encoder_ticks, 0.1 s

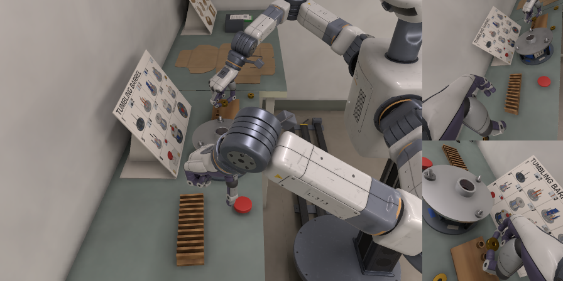R joints 114 49 -113 112 -93 46 -154, 538 -132 119, 0 -1 -100, 77 64 -1, 12, tips 17 27 107, 17 65 108, 7 45 63, -10 42 56, -22 42 51. L joints 125 74 -99 86 117 -84 -29, 511 418 285, -1 0 -100, -71 70 1, 63, tips 15 -8 124, 23 -86 126, 6 -85 126, -10 -41 66, -22 -39 59. Torso joints 625. Base. Camera 455 856 771, 11 -77 -63, -99 -10 -5
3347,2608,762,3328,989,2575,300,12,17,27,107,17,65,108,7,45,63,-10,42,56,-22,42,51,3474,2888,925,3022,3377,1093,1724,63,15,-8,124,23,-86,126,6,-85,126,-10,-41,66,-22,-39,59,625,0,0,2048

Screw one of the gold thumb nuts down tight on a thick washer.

3345,2516,786,3280,1034,2571,277,0,17,32,104,19,56,105,7,45,63,-10,42,57,-21,41,52,3472,2889,925,3023,3377,1094,1723,63,15,-7,124,23,-86,126,6,-86,126,-10,-41,66,-21,-39,59,626,0,0,2048
